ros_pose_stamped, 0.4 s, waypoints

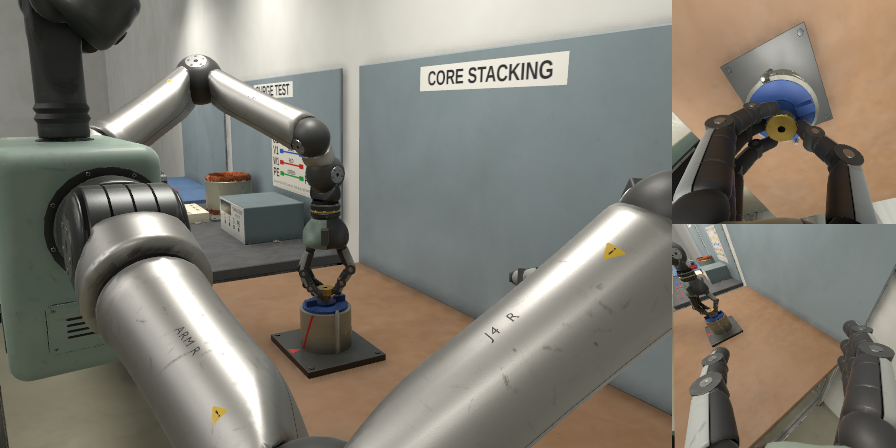R 527 -445 301, 61 72 -33, 75 -66 -4, 126, tips 0 -75 145, 23 74 147, 0 74 147, -23 74 147. L 522 122 138, 1 0 -100, 83 -56 0, 30, tips 0 22 145, 23 -14 144, 0 -26 147, -23 -13 145. Base. Camera -36 -800 499, 52 83 -21, 85 -53 -1
right_pose: {position: {x: 0.5268, y: -0.4446, z: 0.3009}, orientation: {x: -0.747, y: -0.327, z: -0.520, w: 0.254}}
right_gripper: {position: 0.1261}
right_thumb: {thumb_x: 0.0000, thumb_y: -0.0753, thumb_z: 0.1451}
right_index: {index_x: 0.0230, index_y: 0.0736, index_z: 0.1467}
right_middle: {middle_x: 0.0000, middle_y: 0.0736, middle_z: 0.1467}
right_ring: {ring_x: -0.0230, ring_y: 0.0736, ring_z: 0.1467}
left_pose: {position: {x: 0.5218, y: 0.1223, z: 0.1380}, orientation: {x: -0.883, y: -0.470, z: -0.003, w: 0.000}}
left_gripper: {position: 0.0304}
left_thumb: {thumb_x: 0.0000, thumb_y: 0.0219, thumb_z: 0.1453}
left_index: {index_x: 0.0230, index_y: -0.0144, index_z: 0.1443}
left_middle: {middle_x: 0.0000, middle_y: -0.0262, middle_z: 0.1467}
left_ring: {ring_x: -0.0230, ring_y: -0.0134, ring_z: 0.1449}
base: {forward: 0.0000, left: 0.0000, turn_left: 0.000}

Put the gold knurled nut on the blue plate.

right_pose: {position: {x: 0.5270, y: -0.4445, z: 0.3007}, orientation: {x: -0.747, y: -0.327, z: -0.521, w: 0.254}}
left_pose: {position: {x: 0.5184, y: 0.1210, z: 0.1366}, orientation: {x: -0.998, y: -0.068, z: -0.002, w: 0.002}}
left_gripper: {position: 0.0150}
left_thumb: {thumb_x: 0.0000, thumb_y: 0.0114, thumb_z: 0.1424}
left_index: {index_x: 0.0230, index_y: -0.0146, index_z: 0.1443}
left_middle: {middle_x: 0.0000, middle_y: -0.0083, middle_z: 0.1417}
left_ring: {ring_x: -0.0230, ring_y: -0.0131, ring_z: 0.1445}
